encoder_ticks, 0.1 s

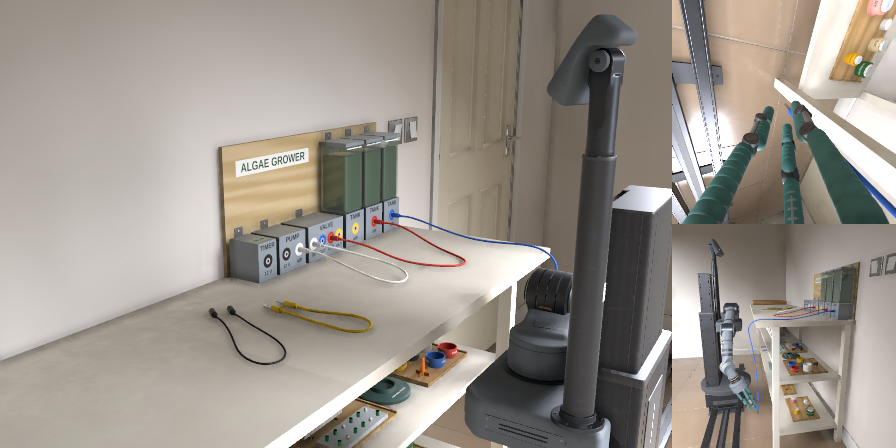R joints 79 13 105 54 52 37 -120, 216 -563 316, 47 -8 -88, 56 80 22, 32. Torso joints 513. Base. Camera -342 1322 1414, 55 -80 -24, -83 -56 -1
2946,2194,3246,2657,2642,2473,684,32,513,0,0,2048

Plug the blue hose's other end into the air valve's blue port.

2939,2182,3266,2624,2644,2474,702,32,513,0,0,2048
